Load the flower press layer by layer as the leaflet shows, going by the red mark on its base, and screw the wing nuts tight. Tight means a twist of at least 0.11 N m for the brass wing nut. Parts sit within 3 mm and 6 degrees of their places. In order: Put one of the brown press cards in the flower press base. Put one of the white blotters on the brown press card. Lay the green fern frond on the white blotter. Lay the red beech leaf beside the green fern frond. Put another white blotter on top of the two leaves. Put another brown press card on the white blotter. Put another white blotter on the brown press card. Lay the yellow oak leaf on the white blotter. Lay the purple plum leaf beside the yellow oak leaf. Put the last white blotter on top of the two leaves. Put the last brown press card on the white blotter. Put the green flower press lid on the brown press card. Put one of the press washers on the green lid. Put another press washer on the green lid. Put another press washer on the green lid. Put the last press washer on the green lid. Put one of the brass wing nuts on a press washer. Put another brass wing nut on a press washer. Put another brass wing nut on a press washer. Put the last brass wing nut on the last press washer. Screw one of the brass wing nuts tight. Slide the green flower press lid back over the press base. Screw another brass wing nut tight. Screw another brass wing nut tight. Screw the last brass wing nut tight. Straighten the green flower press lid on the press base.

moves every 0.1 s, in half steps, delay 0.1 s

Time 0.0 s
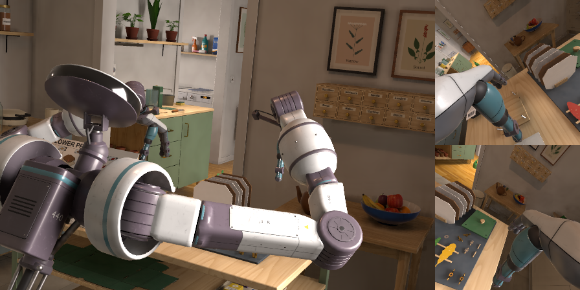C511 R565600689500600500550500587119t521486652i530630654m506630655e582615581 L451610761500600500450500414119t522514652i530370654m506370654e334605736

hold
R500496500 L500496500
R500486500e499482496 L500486500e512508501
R501472498e498466491 L500472500e518508501
R501460498e499454489 L498462499e516496501
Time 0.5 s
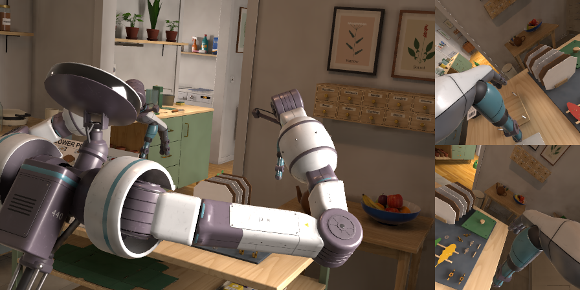C511 R565596689500600500550500587119t521486652i530630654m506630655e582611580 L451605761500600500450500414119t522514652i530370654m506370654e336606736

R498454499e500450494 L499454498e516486501
R498446499502500499500e499450498 L501448498502500501500e521480500
R498446499e497450497 L500448500e517476499
R500456500e497452495 L500456500500500500500e511472497
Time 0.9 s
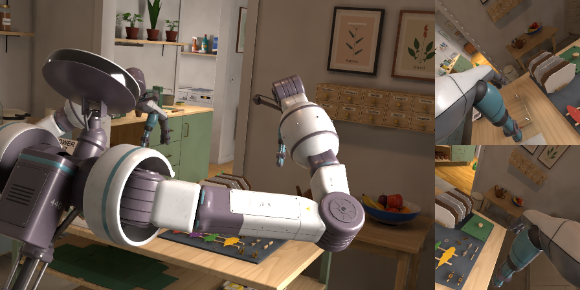C511 R565584689500600501550499587119t521486652i530630654m506630655e582600580 L451594761500600501450501414119t522514652i530370654m506370654e340602736

R500462500e497456495 L500462500e507472496
R501464498e496458493 L500462500e507472496
R499458498e496454493 L501458498e508470494
R498452499e495448494 L501452498e508464494
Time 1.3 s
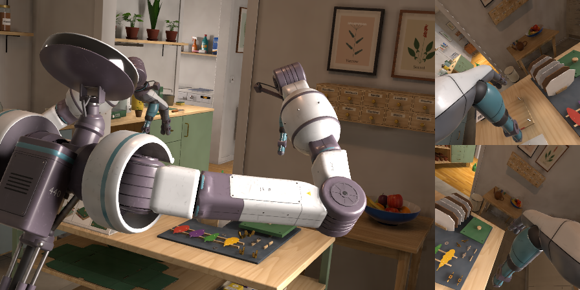C511 R565577689500600501550499587119t521486652i530630654m506630655e581591578 L451586761501600501450501414119t522514652i530370654m506370654e341595735

R498454499e496450493 L499456498e504464493
R500458500e494452492 L498458499e504466493
R500458500e495452490 L500458500e505466491
R500458500e493450490 L500458500502500499500e503462488
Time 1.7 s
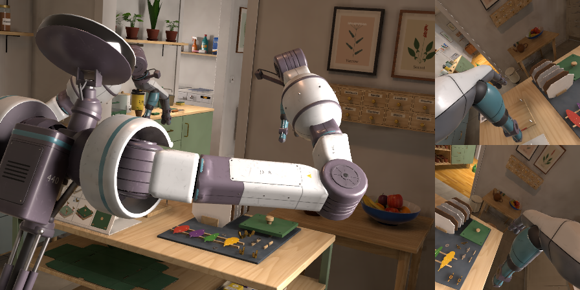C511 R565565689500600501550499587119t521486652i530630654m506630655e580579577 L451575761501600501450501414119t522514652i530370654m506370654e343587733

R501456498e493448488 L501456498e503462488
R501460498e491450487 L500460500e504464487
R500460500e489450486 L500460500e506464485
R499464502e489448486 L499466502499500502500e505466483
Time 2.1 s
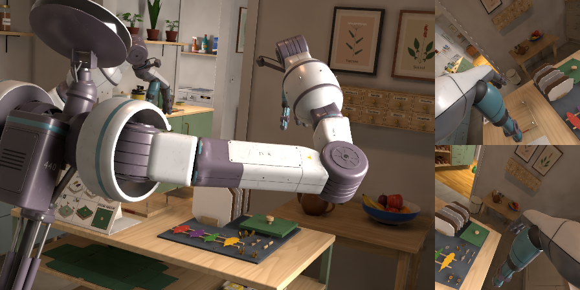C511 R565557689500600501550499587119t521486652i530630654m506630655e578568575 L451567761501600502450502414119t522514652i530370654m506370654e343579730

R501476502e488452484 L501478502498500501500e506474481
R503492503e488466484 Le504486480
R503504505498500501500e494484492 L501504502499500502500e506504487
R501508502 L501510502499500502500
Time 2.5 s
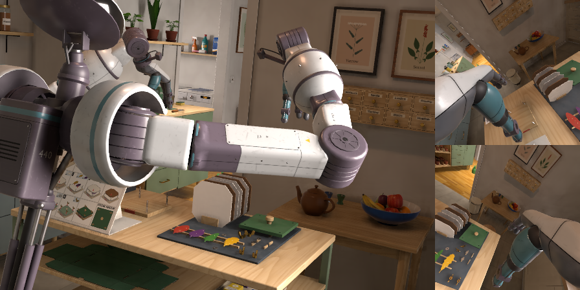C511 R565555689499600499550501587119t521486652i530630654m506630655e576560572 L451565761500600500449500414119t522514652i530370654m506370654e345576726

R501506502500500500500
hold
hold
R510486453
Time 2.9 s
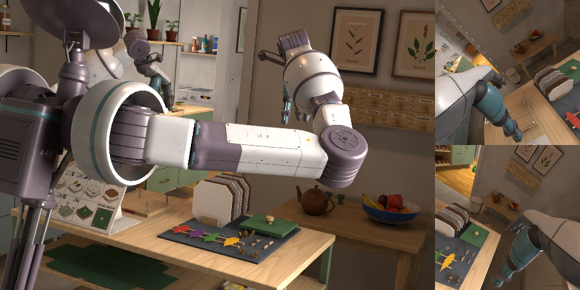C511 R565556689499600500550501587119t521486652i530630654m506630655e576561572 L451565762500600500450500414119t522514652i530370654m506370654e345577727

R520478412
R523474392
R523476392
R521476394
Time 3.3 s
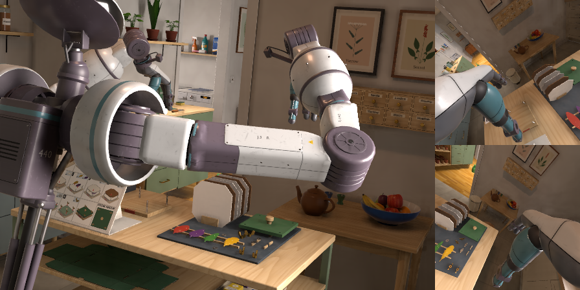C511 R570551669500600500550500587119t521486652i530630654m506630655e577559552 L451565761500600500450500414119t522514652i530370654m506370654e345577727

R516476396
R510476397
R504478395
R496478393500500500500
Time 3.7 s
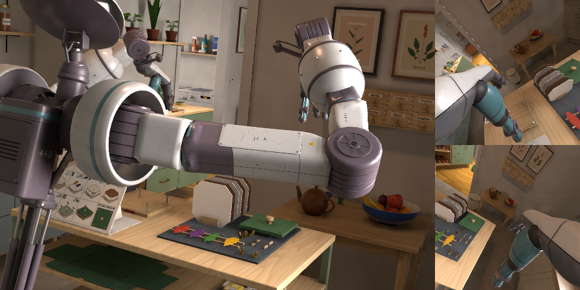C511 R573546644500600500550500587119t521486652i530630654m506630655e573556529 L451565762500600500450500414119t522514652i530370654m506370654e345577727

R492480391
R488482392
R485482395
R482482397
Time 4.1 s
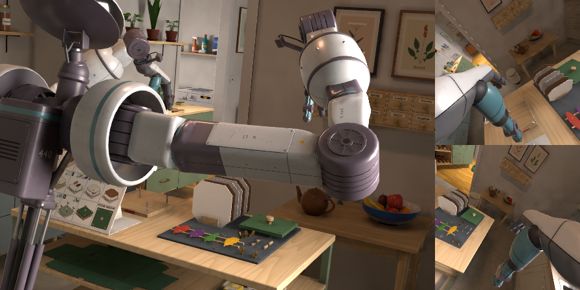C511 R570543621501600501550499587119t521486652i530630654m506630655e564550504 L451565761500600500450500414119t522514652i530370654m506370654e345577727

R483482395e432472392
R484482393e427480399
R483482401
R491490439
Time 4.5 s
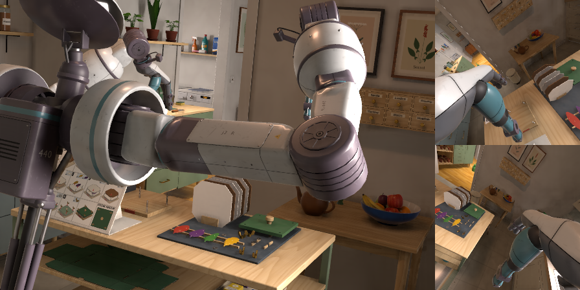C511 R567539601500600501550499587119t521486652i530630654m506630655e548545481 L451565761500600500450500414119t522514652i530370654m506370654e345577727

R497496480
hold
R504502507498500499500
hold
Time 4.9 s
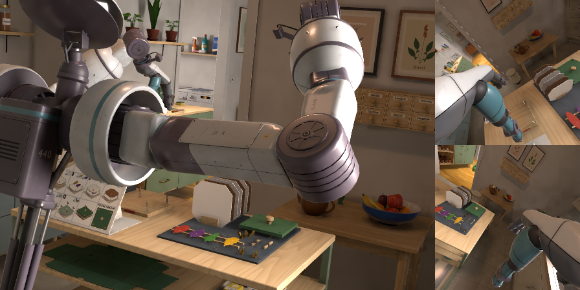C511 R567539599500600500550500587119t521486652i530630654m506630655e547544479 L451565762500600500450500414119t522514652i530370654m506370654e345577727

hold
R497498495
hold
R500500500
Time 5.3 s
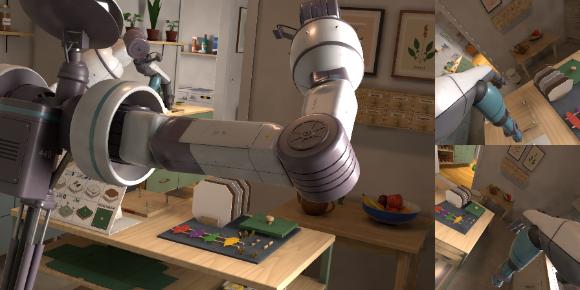C511 R567539598501600500550500587119t521486652i530630654m506630655e547544479 L451565761500600500450500414119t522514652i530370654m506370654e345577727

R500500500
hold
hold
hold
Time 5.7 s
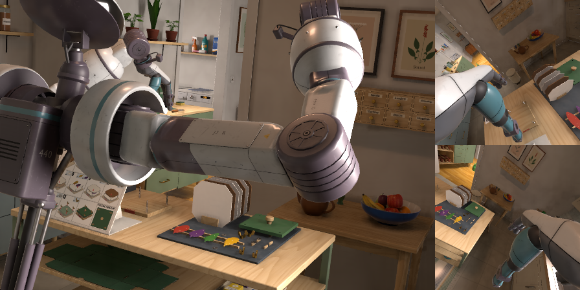C511 R567539599500600500550500587119t521486652i530630654m506630655e546544479 L451565761500600500450500414119t522514652i530370654m506370654e345577727

hold
B500503498
B500506495
B500509491
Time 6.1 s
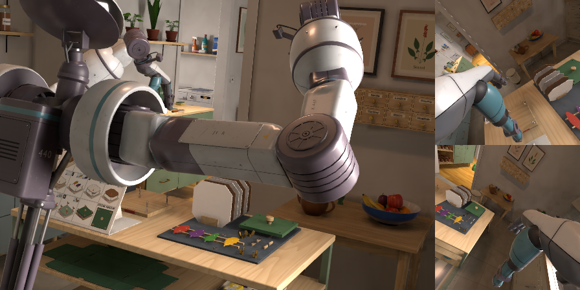C511 R566539598500600500551500586119t521486652i530630654m506630655e545544478 L452565761500600500449500414119t522514652i530370654m506370654e345577728

B501512489
B501515487
B501517485
B500520482
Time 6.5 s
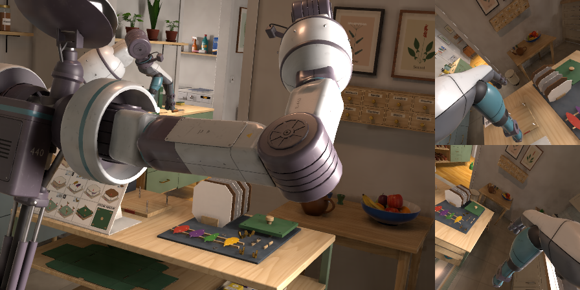C511 R561539595500600500554500584119t521486652i530630654m506630655e536544476 L454565763500600500445500416119t522514652i530370654m506370654e346577733

B501522479
R498498499 B501525477
B501527475
B501529474
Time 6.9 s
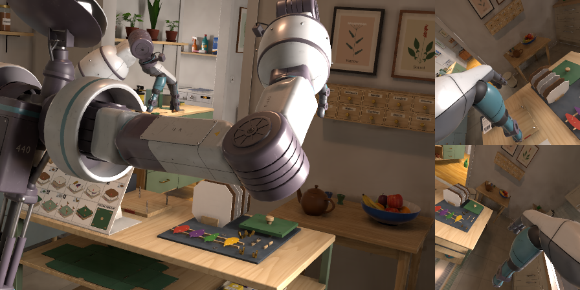C511 R553539590500600500559500580119t521486652i530630654m506630655e519544474 L457565765500600500440500420119t522514652i530370654m506370654e348577743

B502531472
B502533470
B502535468
B502536467
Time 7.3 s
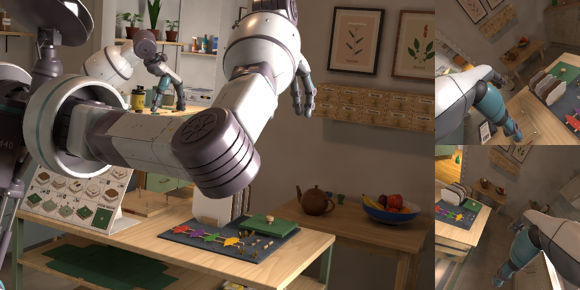C511 R540539584500600500567500574119t521486652i530630654m506630655e498544472 L463565768500600500432500427119t522514652i530370654m506370654e351577755

B502537466
B502538466
B502539465
B502539464
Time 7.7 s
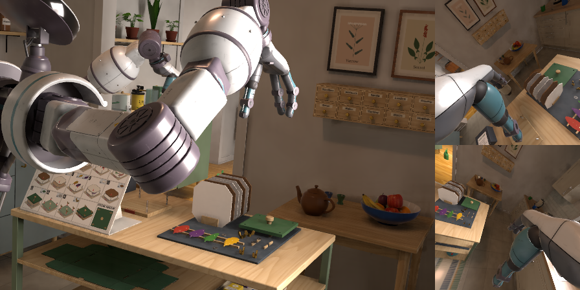C511 R526539579501600500575499566119t521486652i530630654m506630655e472544472 L468565770500600500425500434119t522514652i530370654m506370654e356577770

B502539464
B502539464
B503539464
B503539465
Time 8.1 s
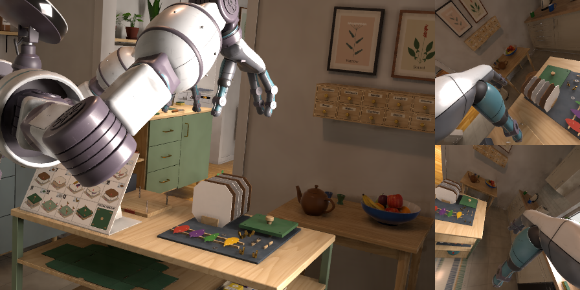C511 R512539576501600500582499558119t521486652i530630654m506630655e446544475 L475565772500600500418500443119t522514652i530370654m506370654e364577784

B502538466
B502537466
B502536467
B502535468
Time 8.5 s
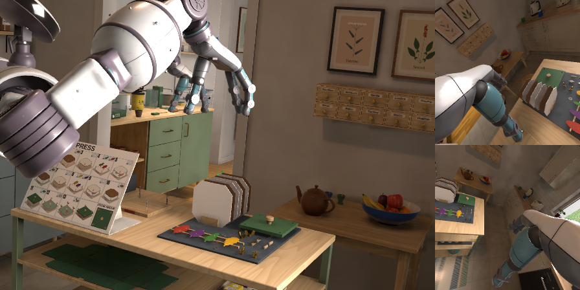C511 R499539574501600500586499550119t521486652i530630654m506630655e422544481 L481565773500600500413500450119t522514652i530370654m506370654e372577796

B501534470
B501532471
B501529473
B502527475
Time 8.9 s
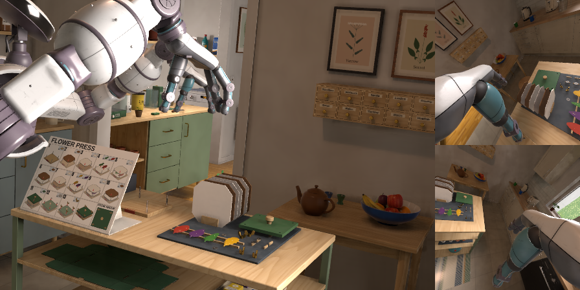C511 R487539574501600500591499542119t521486652i530630654m506630655e402544488 L486565774500600500409500458119t522514652i530370654m506370654e379577806

B501525477
B501523479
B501521481
B501518484
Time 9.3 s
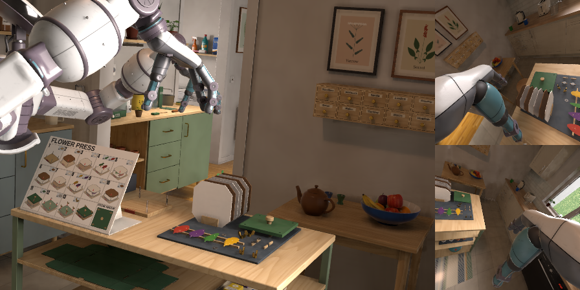C511 R478539574501600500593500536119t521486652i530630654m506630655e387544494 L490565774500600500407500464119t522514652i530370654m506370654e386577813

B500515487
B500512489
B500509491
B500506494
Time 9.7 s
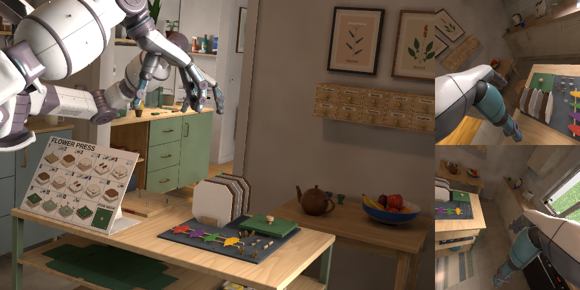C511 R473539575501600500594500533119t521486652i530630654m506630655e380544497 L492565774500600500405500468119t522514652i530370654m506370654e389577817

B500504497
hold
hold
hold
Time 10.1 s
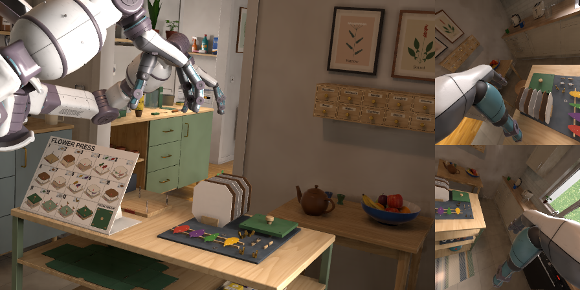C511 R473539575501600500595500533119t521486652i530630654m506630655e379544498 L492565774500600500405500468119t522514652i530370654m506370654e390577817

hold
L501500498
L502500494
L506502487e507492498
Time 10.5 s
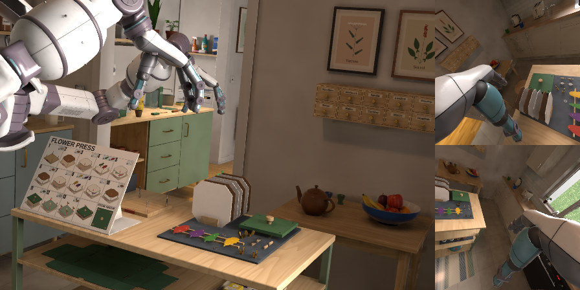C511 R473539575500600500595500533119t521486652i530630654m506630655e379544498 L493565773500600500405500468119t522514652i530370654m506370654e390577817

L509502476498498501500e509484497
L513502464e514480494
L515504455498498501500e519474491
L518508447495496503500e524470490
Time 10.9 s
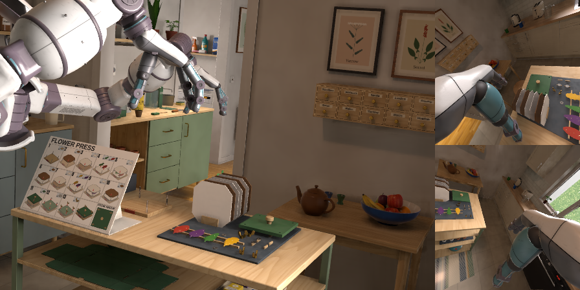C511 R473539575500600500595500533119t521486652i530630654m506630655e379544498 L496566764498600498406498466119t522514652i530370654m506370654e393572816

L520506439495494503500e527464487
L521508435495494503500e530458484
L520510431497492503500e530450484
L516516430496490505500e530446482
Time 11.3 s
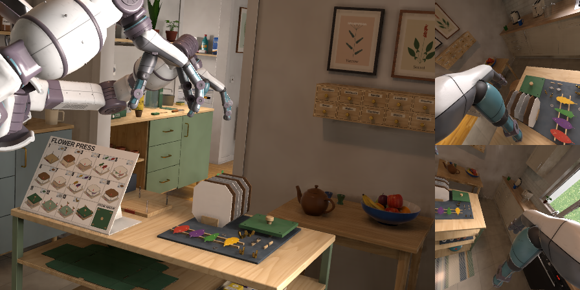C511 R473539575500600500595500533119t521486652i530630654m506630655e379544498 L500568750495600495408494461119t522514652i530370654m506370654e400563812

L516516430497488503500e529442479
L515516436499486504500e527438479
L513522441499484504500e526434476
L511524449501482504500e522430475
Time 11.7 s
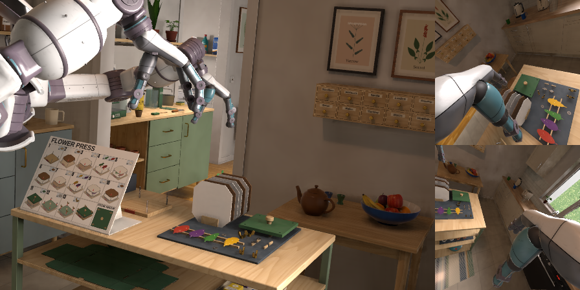C511 R473539575500600500595500533119t521486652i530630654m506630655e379545498 L503572738493600494413490452119t522514652i530370654m506370654e407550807

L510522457501480502500e519424472
L509526469504476501500e517424472
L508526479504474499500e513424470
L507524492504474499500e511428470
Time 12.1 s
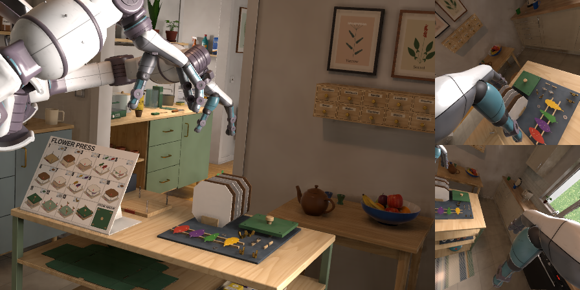C511 R473539575500600500595500533119t521486652i530630654m506630655e379544498 L505579730492600495424491435119t522514652i530370654m506370654e411533801

L506516502507472498500e505422468
L504520514507470496500e503426470
L506510523508470494500e499426468
L503510532510472495500e496432470
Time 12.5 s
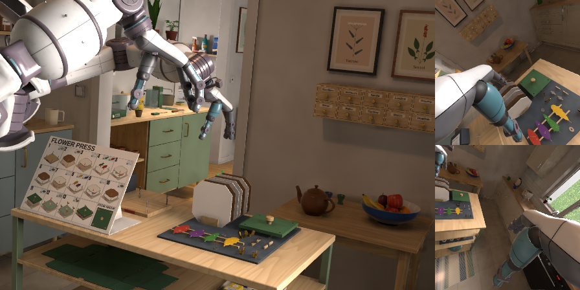C511 R473539575500600500595500533119t521486652i530630654m506630655e379544498 L506583734495600499441496420119t522514652i530370654m506370654e411517794

L504500535509472492500e494434469
L501502538509472492500e493444473
L501498540509476492500e491446474
L501494540509478492500e491450474
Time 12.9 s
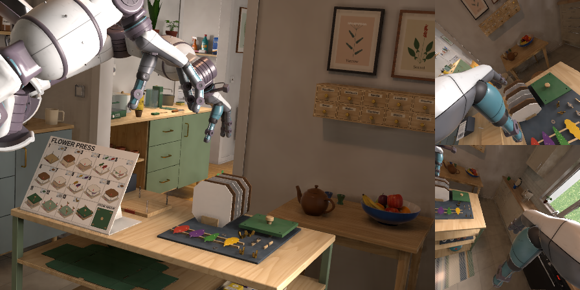C511 R473539575500600500595500533119t521486652i530630654m506630655e379544498 L507583743501600505458505410119t522514652i530370654m506370654e410504789

L501492538509480492500e492460479
L501492532506484493500e492468483
L501494525504488495500e494474486
L501496519503490497500e497484491
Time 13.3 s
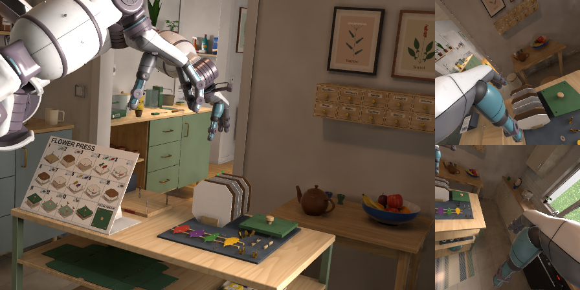C511 R473539575500600500595500533119t521486652i530630654m506630655e379544498 L507581750505600509469510405119t522514652i530370654m506370654e408497785

L501494511e497490495
L499500504
hold
hold
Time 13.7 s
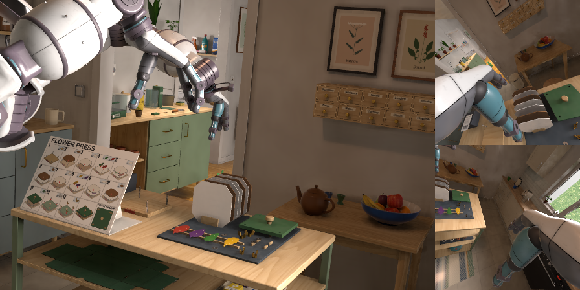C511 R473539575501600500595500533119t521486652i530630654m506630655e379545498 L507581751505599509470510405119t522514652i530370654m506370654e407496784

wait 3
Lm500501500
Li498500500m500515501
Li495500500m500553484
Li493500499m502570455
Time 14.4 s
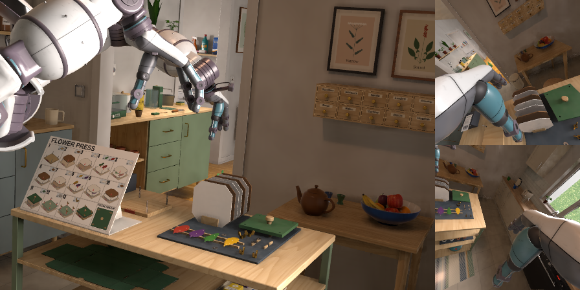C511 R473539575500600500595500533119t521486652i530630654m506630655e379544498 L507581751505599509470510405119t522514652i529370654m506378655e408496784

Li494500499m503556445
Lm502525458
Lm501506482
Lm500502492
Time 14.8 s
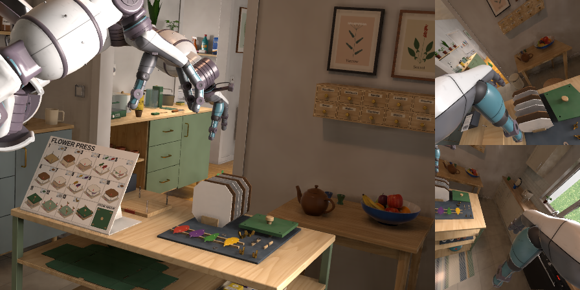C511 R473539575500600500595500533119t521486652i530630654m506630655e379544498 L507581751505599509470510405085t522514652i522371653m508445598e408496784

Lm500500494
Lm500500496
hold
L501502502t500498501i499509502
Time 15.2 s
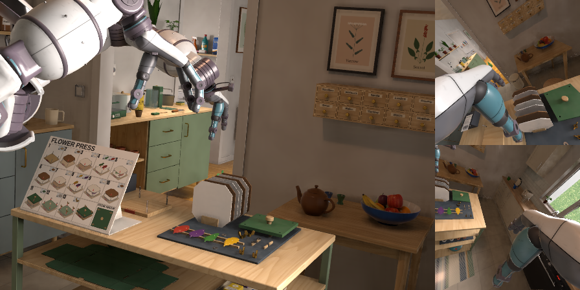C511 R473539575500600500595500533119t521486652i530630654m506630655e379544498 L507581751505599509470510405085t522514652i522371653m508445593e408496784

L505512510t500495501i499513502
L508522517t500492502i500515502
L511526520t500489501i500512500
L513524520501500498500t500488501i500511500
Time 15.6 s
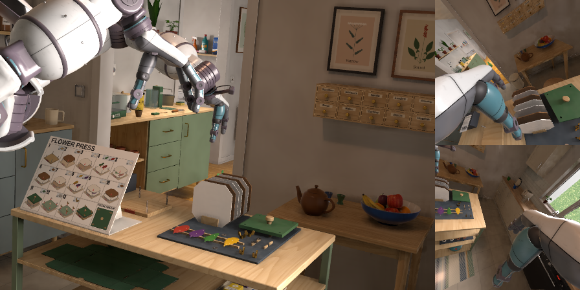C511 R473539575500600500595500533119t521486652i530630654m506630655e379544498 L509585754505599509470510405068t521505653i522388655m508445593e408499786

L511524520i500511500
L509526519i500511500
L511524520t500499498i500511500e507508498
L511524518t499496499i500511500e507508498
